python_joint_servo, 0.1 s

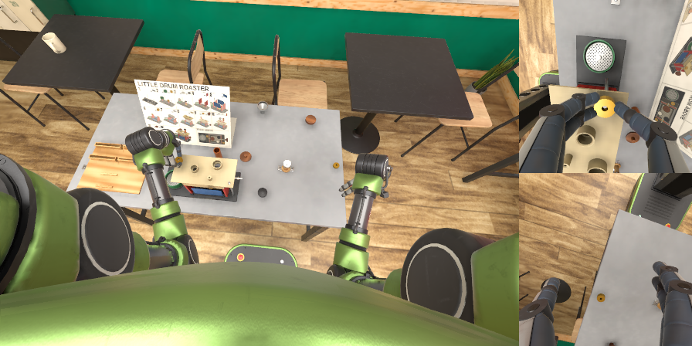R joints 13 -9 113 -32 -80 -127, 424 -357 163, 0 0 -100, -39 92 0, 126, tips 0 -75 146, 12 74 147, -12 74 147. L joints 26 -3 111 17 -74 155, 463 370 183, -3 -2 -100, 100 0 -3, 20, tips 0 20 145, 12 -16 146, -12 -18 147. Torso joints 782. Base. Camera 92 6 957, 40 4 -91, 10 -100 0
right.servo_j([0.224, -0.150, 1.968, -0.556, -1.394, -2.216])
right.gripper.move(0.126)
right.move_thumb(0.000, -0.075, 0.146)
right.move_index(0.012, 0.074, 0.147)
right.move_middle(-0.012, 0.074, 0.147)
left.servo_j([0.453, -0.057, 1.940, 0.304, -1.287, 2.701])
left.gripper.move(0.020)
left.move_thumb(0.000, 0.020, 0.145)
left.move_index(0.012, -0.016, 0.146)
left.move_middle(-0.012, -0.018, 0.147)
torso.move(0.782)
base.move(0.000, 0.000, 0.000)

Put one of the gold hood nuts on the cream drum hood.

right.move_index(0.012, 0.074, 0.146)
left.servo_j([0.453, -0.057, 1.935, 0.304, -1.282, 2.700])
left.gripper.move(0.005)
left.move_thumb(0.000, 0.005, 0.140)
left.move_index(0.012, -0.005, 0.142)
left.move_middle(-0.012, -0.003, 0.141)
